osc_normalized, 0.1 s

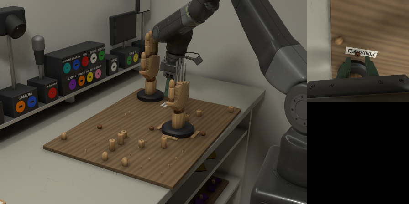R 588 -387 52, 13 3 -99, -20 98 0, 34. Base. Camera 55 940 585, 38 -85 -38, -91 -42 3

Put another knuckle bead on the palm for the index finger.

[0.004, 0.000, -0.039, 0.000, 0.000, 0.000, 0.39, 0.000, 0.000, 0.000]
